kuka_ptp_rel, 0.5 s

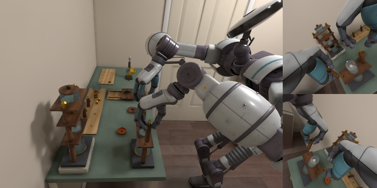R joints 122 20 -77 112 64 -82 57, 650 170 280, 1 0 -100, 83 55 1, 29, tips 22 33 153, 34 82 154, 9 83 154. L joints 95 73 -49 127 67 -82 45, 646 327 253, 0 1 -100, -100 8 0, 12, tips 22 -40 153, 34 -71 154, 9 -73 155. Torso joints 382. Base. Camera 745 845 679, -10 -87 -49, -99 7 8

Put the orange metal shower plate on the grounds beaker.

R: PTP_REL {A1 -2.76, A2 3.83, A3 -1.42, A4 -2.66, A5 -2.42, A6 2.43, A7 -1.67}
R: GRIP(51.1)
R: SET_thumb({thumb_x -0.3, thumb_y -11.3, thumb_z 0.0})
R: SET_index({index_x 0.0, index_y 11.6, index_z 0.8})
R: SET_middle({middle_x 0.0, middle_y 13.0, middle_z 0.0})
L: PTP_REL {A1 -0.59, A2 -1.24, A3 -0.76, A4 0.71, A5 -1.71, A6 -0.30, A7 2.12}
L: GRIP(0.0)
SET_torso({t1 2.5})
